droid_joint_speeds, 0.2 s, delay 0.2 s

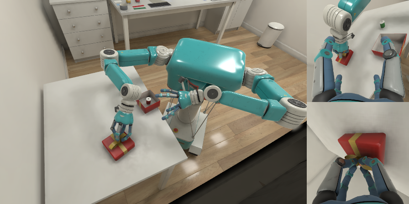R joints 94 73 -66 106 -118 69 145, 645 -279 792, 68 1 -73, -8 100 -6, 14, tips 0 -10 121, 10 0 122, 0 17 122, -13 0 122. L joints 116 42 -75 110 -114 30 -34, 457 -141 888, 27 -87 -42, -92 -36 17, 126, tips 0 73 123, 73 0 123, 0 -73 123, -73 0 123. Torso joints 157. Camera 903 -53 1432, -62 -19 -77, -35 94 5

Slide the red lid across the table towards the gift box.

[0.01, 0.01, 0.01, 0.00, 0.02, 0.01, -0.01, 0.87, 0.000, -0.024, 0.006, 0.031, 0.000, 0.011, 0.000, 0.032, 0.011, -0.033, 0.000, 0.010, -0.04, 0.03, -0.10, -0.03, -0.01, -0.44, -0.44, 0.00, 0.000, 0.000, 0.000, 0.000, 0.000, 0.000, 0.000, 0.000, 0.000, 0.000, 0.000, 0.000, -0.001]
